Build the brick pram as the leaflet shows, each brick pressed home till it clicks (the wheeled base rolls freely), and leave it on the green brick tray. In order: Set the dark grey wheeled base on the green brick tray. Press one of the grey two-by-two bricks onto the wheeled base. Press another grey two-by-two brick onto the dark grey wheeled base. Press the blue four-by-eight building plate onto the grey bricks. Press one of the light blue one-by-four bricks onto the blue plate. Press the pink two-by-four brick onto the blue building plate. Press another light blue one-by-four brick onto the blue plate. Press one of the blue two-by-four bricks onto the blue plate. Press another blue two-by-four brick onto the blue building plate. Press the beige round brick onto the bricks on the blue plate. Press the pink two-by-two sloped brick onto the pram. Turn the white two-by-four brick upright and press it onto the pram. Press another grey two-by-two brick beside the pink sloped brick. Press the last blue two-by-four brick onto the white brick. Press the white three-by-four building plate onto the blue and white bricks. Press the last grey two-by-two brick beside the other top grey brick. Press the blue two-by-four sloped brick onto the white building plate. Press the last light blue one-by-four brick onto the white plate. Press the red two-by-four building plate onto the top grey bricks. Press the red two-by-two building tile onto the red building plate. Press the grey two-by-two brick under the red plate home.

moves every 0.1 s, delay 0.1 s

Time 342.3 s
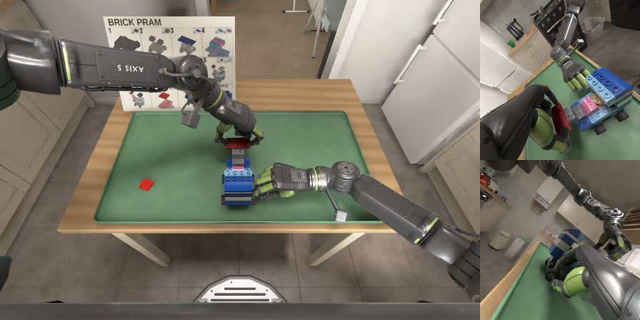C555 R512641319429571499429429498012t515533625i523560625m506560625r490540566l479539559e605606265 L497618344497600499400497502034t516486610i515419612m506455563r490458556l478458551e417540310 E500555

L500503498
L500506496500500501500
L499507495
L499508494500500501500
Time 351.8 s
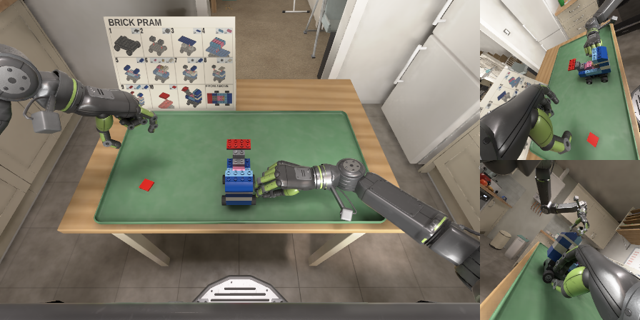C555 R515639319430572499428430498012t515533625i524560626m506560626r490540566l479539559e607605264 L440598333500600500418500442041t515492617i515415618m506456574r490460566l479461559e378581267 E500555

hold
R500496499 L495499497500499500500t500495493i500505493
R500493499 L488500495500497500500
R500494500 L479504492500492500500t501495493i501505493
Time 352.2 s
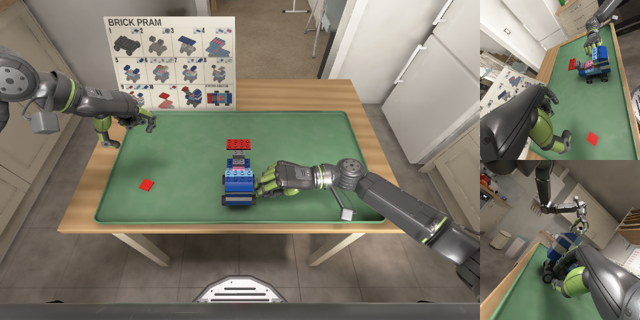C555 R515638319430572499428430498012t515533625i524560626m506560626r490540566l479539559e607604264 L438598332500600500419500441034t515487612i515419612m506456574r490460566l479461559e376580264 E500555

L475510490500488500500t501496495i501504495
R500498499 L481526492500483500500t501496497i501504497
L491542496500479500500t500499499i500499500
L498550499500477500500t500494498i500505498m500500499r500500499l500500499
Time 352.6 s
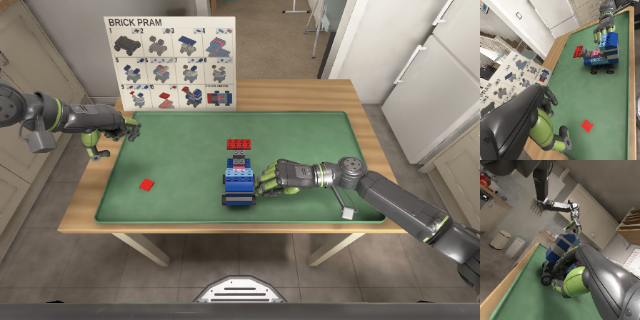C555 R515637319430572499428430498012t515533625i524560626m506560626r490540566l479539559e608604265 L430610330500600500436500423028t516483607i516423608m506456574r490460566l479461559e371576252 E500555

L501549500500478500500t500498499i500502499m499500500r500500501l500500501
L502544499501481500500t501495499i501506498m500500499r500500499l501500500
L501539498501486501500t500501501i500499501m500500501r500500501
L500528498501492501500
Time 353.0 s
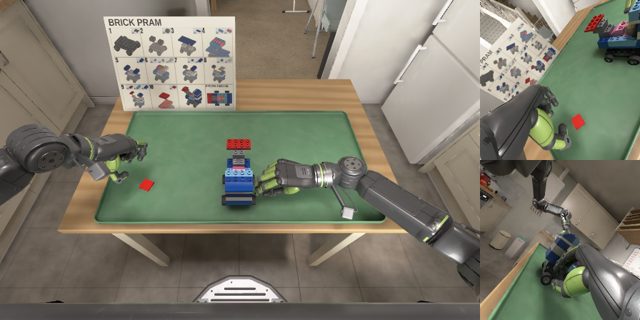C555 R515637319430572499428430498012t515533625i524560626m506560626r490540566l479539559e608604264 L430630330500600500460500409022t516479606i517427607m506456574r490460566l479461559e373583247 E500555

L500517499500496500500t500502500
L501507500500498500500
hold
hold
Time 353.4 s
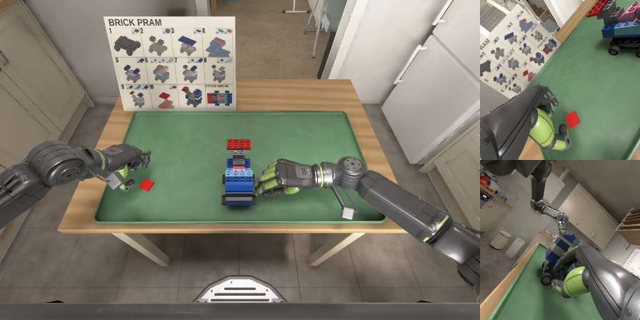C555 R515637319430572499428430498012t515533625i524560626m506560626r490540566l479539559e608604264 L430635330500600500463500407025t516481606i516425608m506456575r490460566l479461559e375586247 E500555

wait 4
L500499499
hold
R502499499
hold
hold
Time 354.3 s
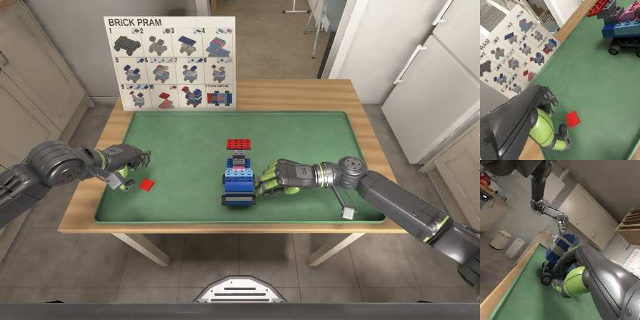C555 R515637319430572499428430498012t515533625i524560626m506560626r490540566l479539559e608604264 L430635330500600500463500407025t516481606i516425608m506456575r490460566l479461559e374586247 E500555

hold
L501509500
L501521500
R500500500 L501530500
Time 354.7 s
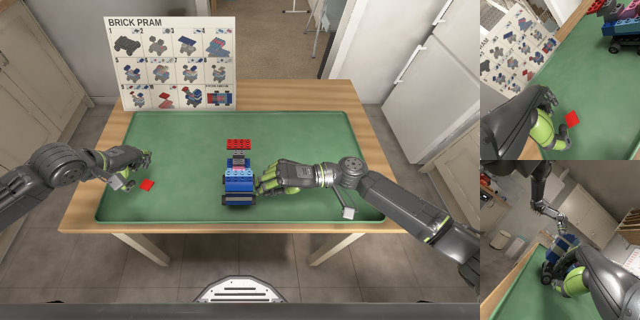C555 R515637319430572499428430498012t515533625i524560626m506560626r490540566l479539559e608604264 L430639330500600500463500407025t516481606i516425608m506456575r490460566l479461559e375588246 E500555

L501531500
R500499499 L501524500
L501514499
L501505499
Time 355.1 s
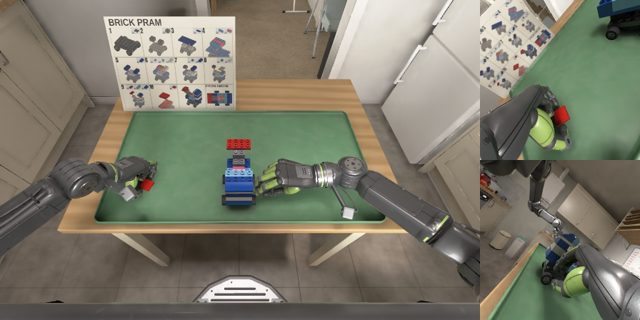C555 R515637319430572499428430498012t515533625i524560626m506560626r490540566l479539559e608604264 L430650330500600500463500407025t516481606i516425608m506456575r490460566l479461559e378593245 E500555

hold
hold
Lt500496500i500505500
hold
Lt500496500
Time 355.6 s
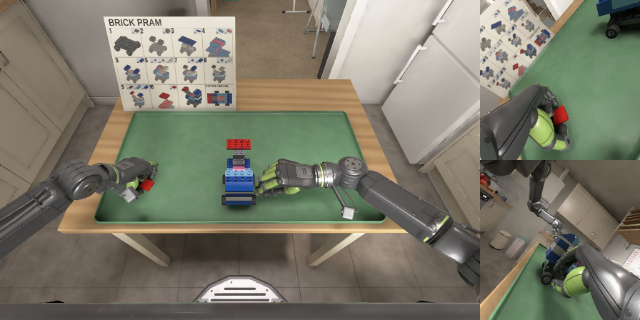C555 R515637319430572499428430498012t515533625i524560626m506560626r490540566l479539559e608604264 L430650330500600500463500407022t516480606i517427607m506456575r490460566l479461559e378594245 E500555

Li500504501
Li500504501
Lt501497500i501504501
Lt501497500i501505500
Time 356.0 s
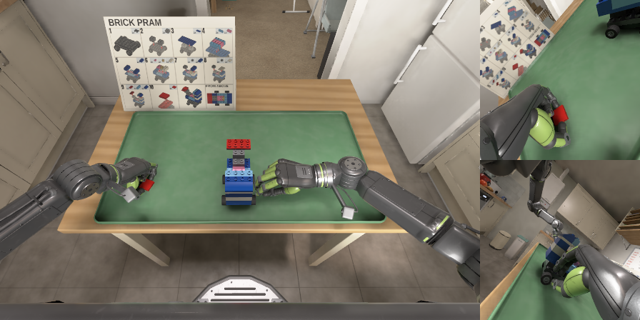C555 R515637319430572499428430498012t515533625i524560626m506560626r490540566l479539559e608604264 L430650330500600500463500407017t516477606i517432608m506456575r490460566l479461559e378594245 E500555

Lt500500499i500501500
Lt500498499i500503499m500500498r500500498l500500499
Lt500496498i500504498m500500497r500500497l500500497
R499500499 L500496499t500496499m500500497
R497503498 L500490499t500496499i501505499m500500497r500500497l501500497
R496506497 L500477500500499500500m500500497r500500497
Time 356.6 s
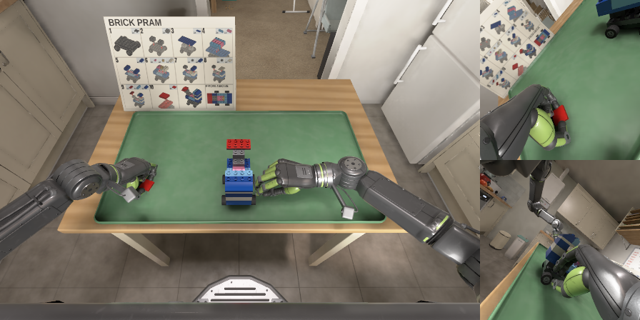C555 R515637319430572499428430498012t515533625i524560626m506560626r490540566l479539559e607604265 L430649330500600500463500407015t517475606i517433607m506456572r490460564l479461557e378593246 E500555

R496507498 L500462499500498500500m500500497r500500497l501499498
R498506499 L501450499501497500500m500500497r500500497l500500498
R499506499e498501503 L502443499500496500500
R500505499 L507442501500494500500m500500497r500499497l500500498
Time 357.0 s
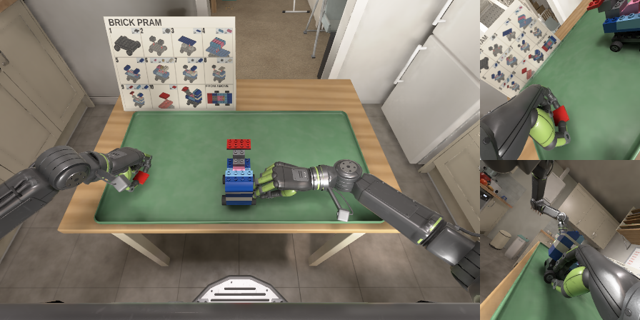C555 R513640319430572499428430498012t515533625i524560626m506560626r490540566l479539559e606606265 L430632330500600501467501406015t517475607i518433608m506456568r490460560l479461554e374586248 E500555

R501503499 L516446503500493500500
R501502499 L531460506499493500500m500500497l500499499
Ri499498499 L547480509499492500500r499499498l500499499
R500502500 L558494512500492501500
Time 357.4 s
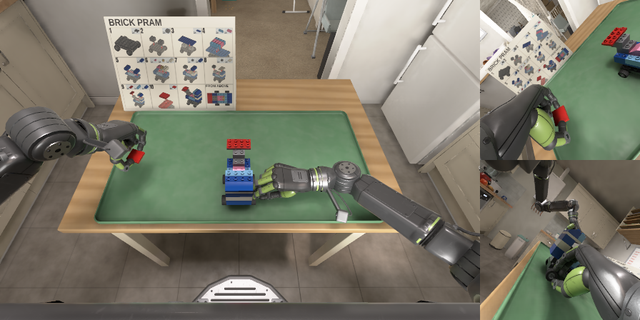C555 R513641319430571499429430498013t515533625i524562626m506560626r490540566l479539559e606606265 L440613333500600500477500403015t517475607i518433608m506456565r490459558l479460552e383592264 E500555

L561498513500492501500m500499499l500499499
L560498512500492500500r500498499
Ri500496499 L560499511500492500500
L560499511501492500500
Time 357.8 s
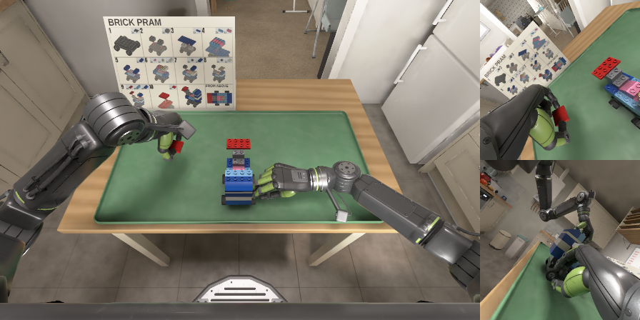C555 R513641319430571499429430498013t515533625i524562626m506560626r490540566l479539559e605606265 L466612338500600500489500401016t517475607i518433608m506455563r490458556l478459551e406601285 E500555

L560499512501493500500
Ri499495499 L556500511500494500500
L550502510500496500500e544492521
L536506507501497500500e525489515
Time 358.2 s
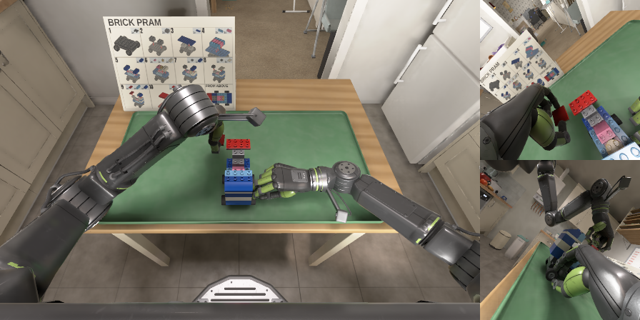C555 R513641319430571499429430498013t515533625i524562626m506560626r490540566l479539559e605606265 L491612344499600499499499400016t517475607i518433608m506455563r490457556l478459551e430600297 E500555

Ri499494499 L517511503e508496505
L503511499500500499500
Ri499493498
hold
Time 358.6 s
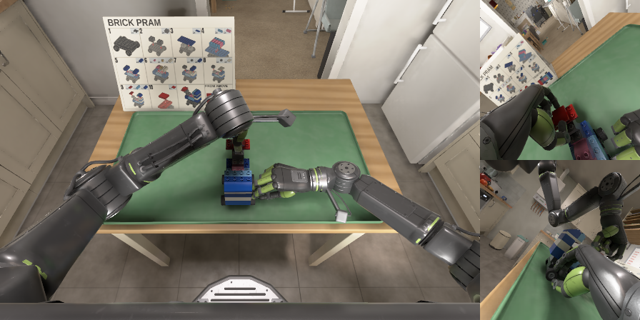C555 R513641319430571499429430498013t515533625i524561626m506560626r490540566l479539559e605606265 L498617345499600500501500400016t517475607i518433608m506455563r490457556l478459551e432600298 E500555

hold
Ri499494498 L500499500
hold
hold
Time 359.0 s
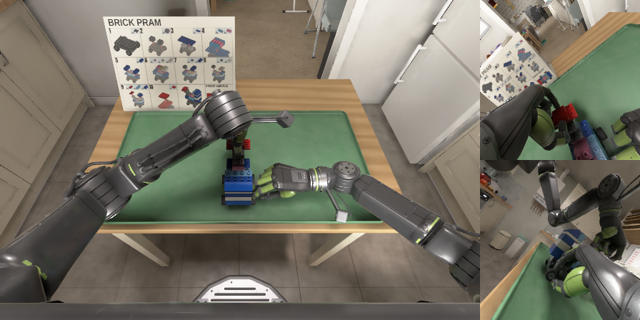C555 R513641319430571499429430498013t515533625i524561626m506560626r490540566l479539559e605606265 L498617345500600500501500400016t517475607i518433608m506455563r490457556l478459551e432600298 E500555

Ri499493498
hold
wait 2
Ri498493498
Ri498492498 L498499499
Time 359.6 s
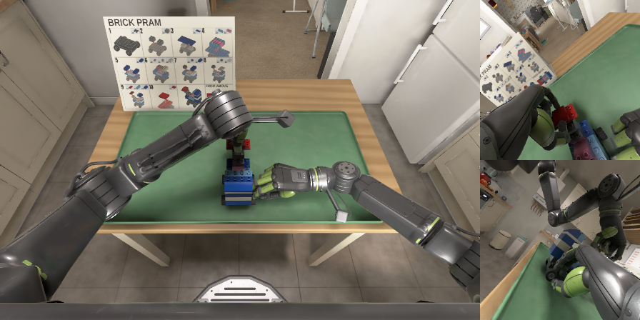C555 R513641319430571499429430498013t515533625i524561626m506560626r490540566l479539559e605606265 L498617345500600500501500400016t517475607i518433608m506455563r490457556l478459551e432600298 E500555

hold
hold
hold
Ri499492497 L498501500500499498500
L498502501500498496500
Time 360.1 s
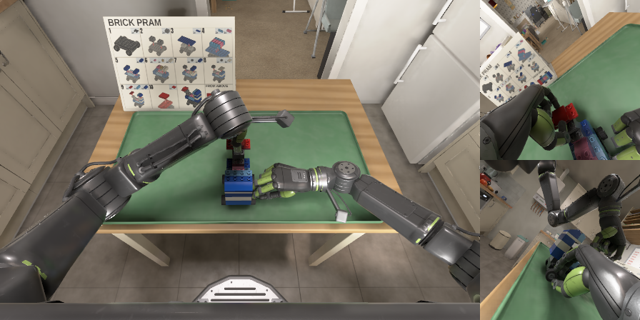C555 R513641319430571499429430498012t515533625i523561626m506560626r490540566l479539559e605606265 L498617345500600500501500400016t517475607i518433608m506455563r490457556l478459551e431600298 E500555

L498502501
L499502500
hold
L500501499
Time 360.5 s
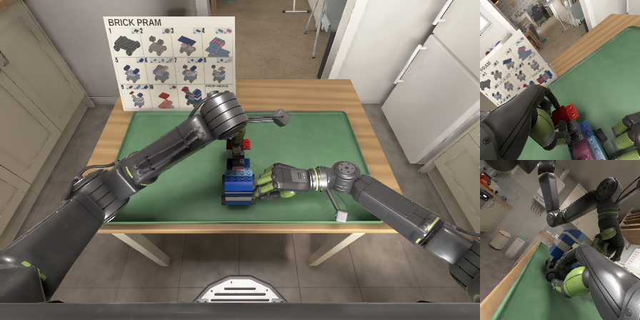C555 R513641319430571499429430498012t515533625i523560625m506560626r490540566l479539559e605606265 L497618346503600500502500400016t517475607i518433608m506455563r490457556l478459551e431601297 E500555

hold
hold
hold
hold
hold
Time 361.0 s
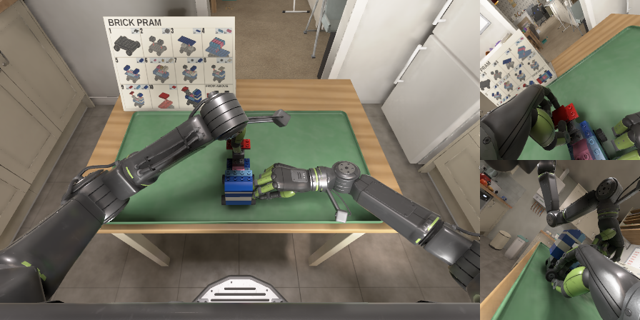C555 R513641319430571499429430498012t515533625i523560625m506560626r490540566l479539559e605606265 L497618346503600500502500400015t517475606i517432608m506455563r490457556l478459551e431601297 E500555

Ri500492498 L501500498
L502499497500499500500
hold
Ri498493497 Li501506497l500499500
hold
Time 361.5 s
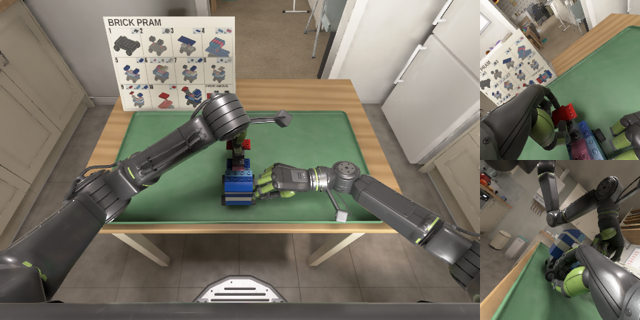C555 R513641319430571499429430498012t515533625i525560626m506560626r490540566l479539559e605606265 L498618345503600500503500400015t517475607i517432608m506455563r490457556l478459551e431601297 E500555

hold
L499499499500501500500
hold
Ri498492498
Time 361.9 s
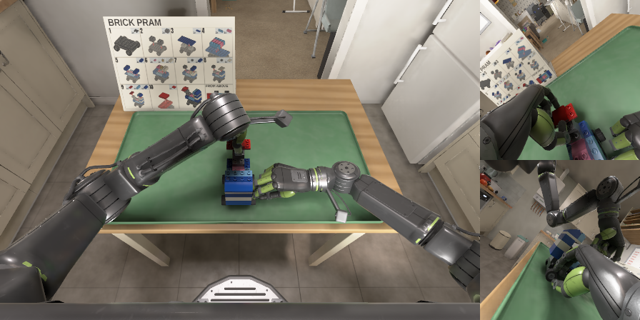C555 R513641319430571499429430498012t515533625i524561625m506560626r490540566l479539559e605606265 L498618345503600500502500400016t517475607i518433608m506455563r490457556l478458551e431601297 E500555

hold
hold
hold
Lt499498499i500503499
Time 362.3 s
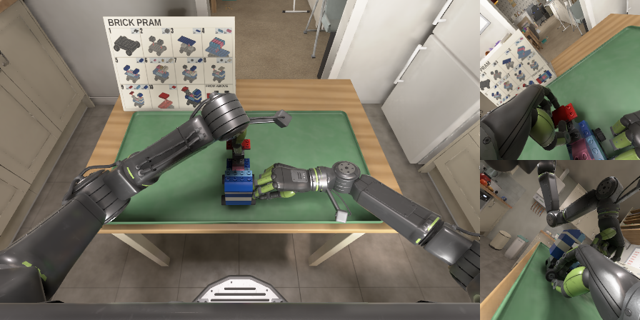C555 R513641319430571499429430498012t515533625i523560625m506560626r490540566l479539559e605606265 L498618345503600500502500400016t517475607i518433608m506455563r490457556l478458551e431601297 E500555

Lt500499500i500501500
Lt500502500i500498500
Lt500505500i500496500
Lt499508500i499491499m500501502r500501502l500501501
Lm500501506r500502504l501502503
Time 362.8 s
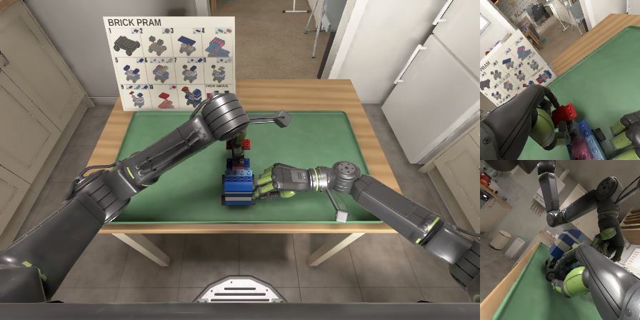C555 R513641319430571499429430498012t515533625i523560625m506560626r490540566l479539559e605606265 L498618345503600500502500400020t517478607i517429608m506455563r490457556l478458551e431601297 E500555

Lr500503505l501502506
Li500499500m500500506r500501506l500501503
Ri499492497 Lm500500505l500500502
L500497500m500500504r500500504l500500502
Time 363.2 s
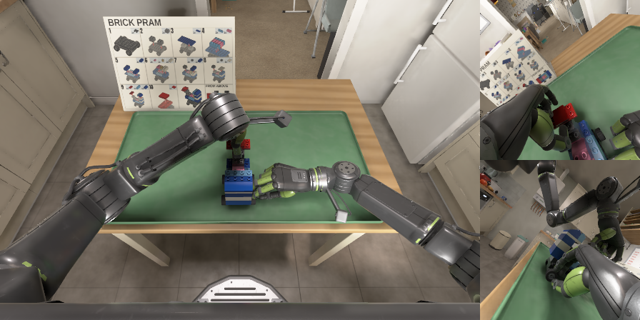C555 R513641319430571499429430498012t515533625i523560625m506560626r490540566l479539559e605606265 L498618345503600500502500400028t516483607i516423607m506456570r490460562l478460556e431601297 E500555

L500495500m500500503r500500502
L499492499r500500502
Ri499492498 L499489499r500500501l500500502e500493505
L500484499e497486510
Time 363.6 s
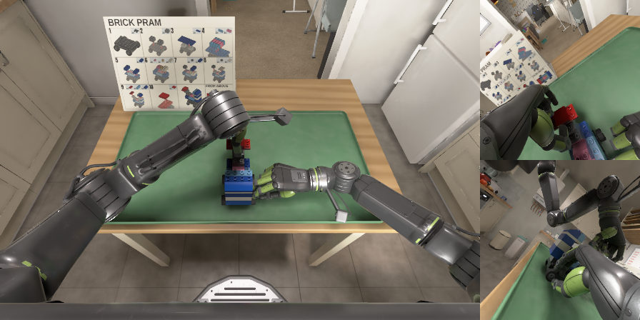C555 R513641319430571499429430498012t515533625i524560625m506560626r490540566l479539559e605606265 L498616345503600500502500400028t516483607i517423607m506457574r490459565l478460558e431600298 E500555

L499485499l501500501e496485511
L499492499e498492506
Ll501501501
hold
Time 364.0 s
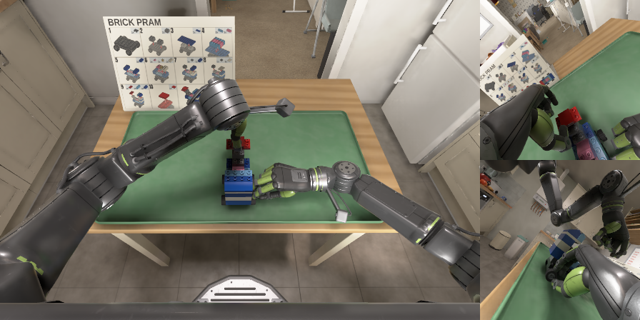C555 R513641319430571499429430498012t515533625i524560626m506560626r490540566l479539559e605606265 L498611345503600500502500400028t516483607i517423607m506457574r490460566l479461559e430596301 E500555

Ri499492497
Li499500502
Lt501503507i498494509
Lt502513515i498484516
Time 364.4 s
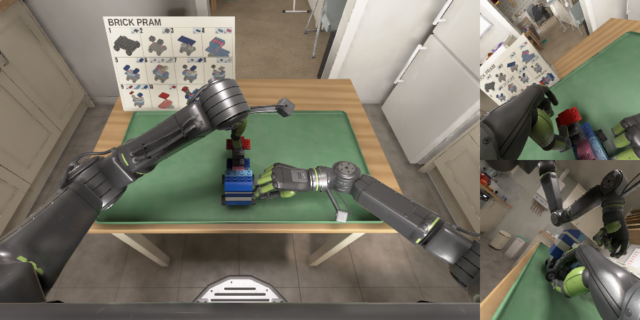C555 R513641319430571499429430498012t515533625i524560625m506560626r490540566l479539559e605606265 L498611345503600500502500400029t516483608i515422611m506457574r490460566l479461560e430596301 E500555

Lt499523516i499479514
Lt497524509i501479506
Lt498517502
hold
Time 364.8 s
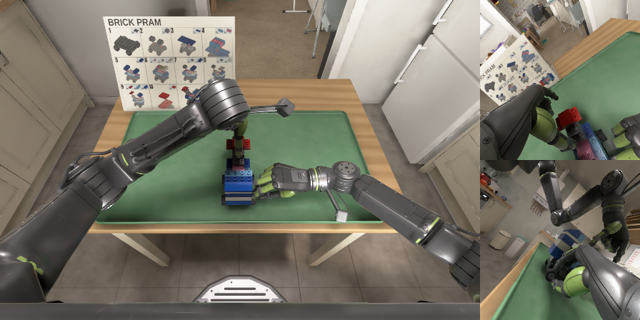C555 R513641319430571499429430498012t515533625i524560625m506560626r490540566l479539559e605606265 L498611345503600500502500400068t515509624i515396624m506457574r490460566l479461560e430596301 E500555

hold
hold
hold
hold
Ri498492498 L499492499500499499500t500485502i500515502
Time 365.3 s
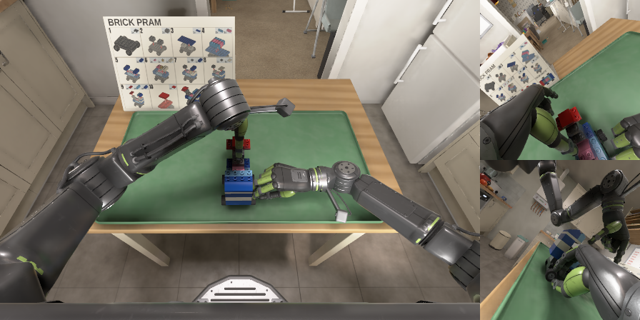C555 R513641319430571499429430498012t515533625i524560625m506560626r490540566l479539559e605606265 L498611345503600500502500400071t516512623i515395624m506457574r490460566l479461560e430596301 E500555

L497486500498497498500t500482502i500518502
L492486502491491493500i500515501e498491505
L486491503484485487500t500489500i500511500e487486506
Ri498492497 L481496504480480483500t500490500i500509500e477482505
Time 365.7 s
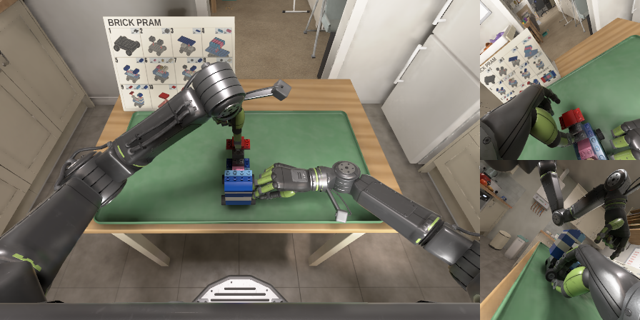C555 R513641319429571499429429498012t515533625i524560626m506560626r490540566l479539559e605606265 L495607346515598488514486402044t516494625i515414626m506457574r490460566l479461560e428592303 E500555

L480499504478478482500t500490500i500510500m500500499r500500499l500500499e472481503
L481500504476477481500t500497500i500503500m500500501r500500501e470480501
Ri499492497 L482502503475477481500t500499500i500503500m500500501r500500501e473487497
L484505502475478481500t500485497i501516497m500500498r500500499l500499499e482501492
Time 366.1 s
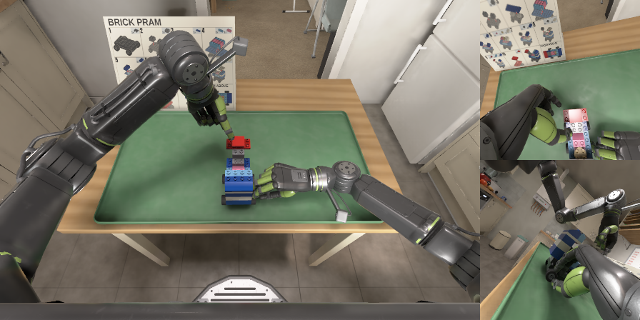C555 R513641319430571499429430498012t515533625i523560625m506560626r490540566l479539559e605606265 L489606347548581467536448423032t516487625i515422626m506457575r490460566l479461559e417585303 E500555

L487508501475479481500t500499500i500499500m500500499r499500500l500500501
Ri500492498 L491512500474480481500r499500500l500500501
L494515499474480482500m500500501r500500501
L496517499474481482500m500500501
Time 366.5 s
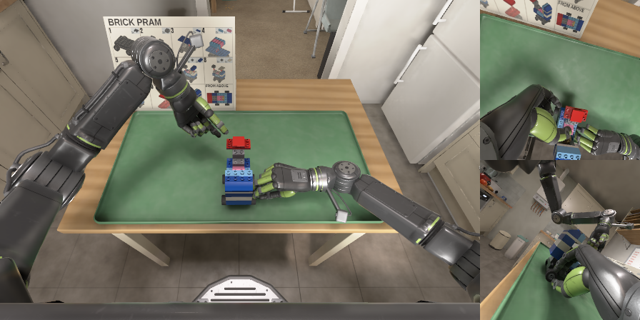C555 R513641319430571499429430498012t515533625i524560625m506560626r490540566l479539559e605606265 L486610347579549462534414461030t515484625i515421626m506457574r490460566l478461560e414592297 E500555

L497518498474482481500
Ri498493498 L498518498475483482500
Ri498493497 L498517498478486484500
L499514498484490488500
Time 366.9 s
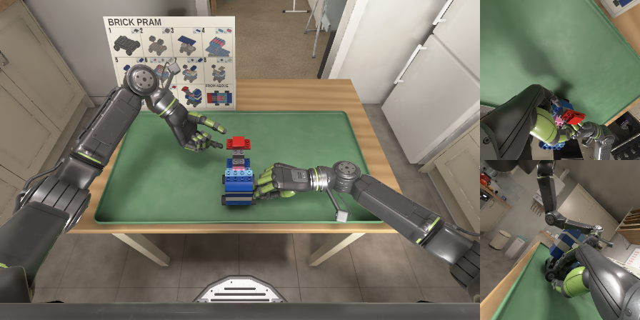C555 R513641319430571499429430498012t515533625i524560625m506560626r490540566l479539559e605606265 L485617347596512473514401503031t515485625i515421626m506457574r490460566l478461560e415601291 E500555

L500510498491494493500
L500505499496497497500
hold
Ri499493498 L500499499
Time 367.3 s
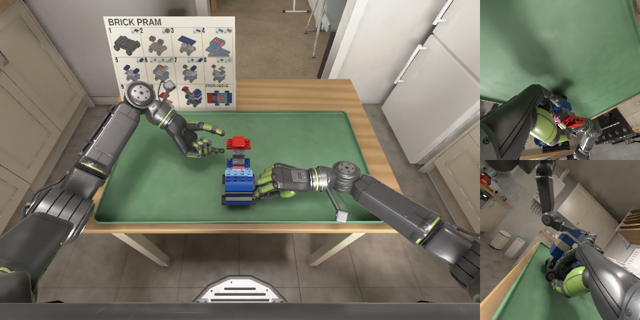C555 R513641319430571499429430498012t515533625i524560625m506560626r490540566l479539559e605606265 L485620347598504478506401512031t515485625i515421626m506457574r490460566l478461560e415603289 E500555

hold
hold
L500499499
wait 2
L505499498
Ri499493498 L510499497
L516500495
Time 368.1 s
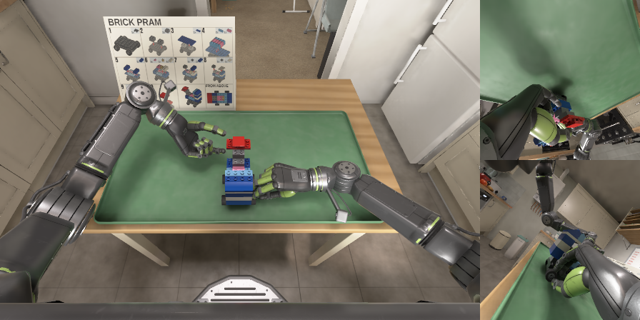C555 R513641319430571499429430498012t515533625i524560625m506560626r490540566l479539559e605606265 L487620347598504478506401512031t515485625i515421626m506457574r490460566l478461560e416604289 E500555

L518500495
L516500495
L512500496
L506499498
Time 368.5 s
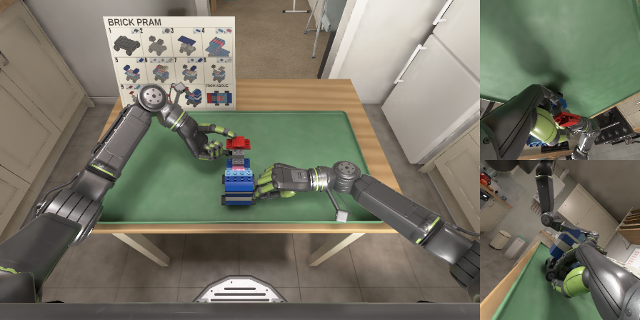C555 R513641319430571499429430498012t515533625i524560625m506560626r490540566l479539559e605606265 L494620345597504478507401512031t515485625i515421626m506457574r490460566l478461560e419605289 E500555

hold
L500499500
hold
L500499499
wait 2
L501499499t500493500i500505500
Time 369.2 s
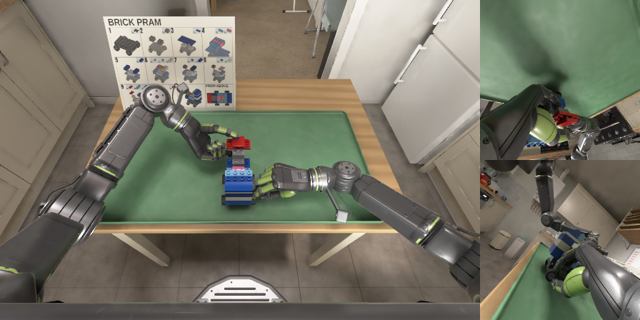C555 R513641319430571499429430498012t515533625i524560625m506560626r490540566l479539559e605606265 L495620345598504478507401512031t515485625i515421626m506457574r490460566l478461560e419605289 E500555

L502499498500499500500
Li500505500
Lt500495500i500506500
Lt500495500i500506500
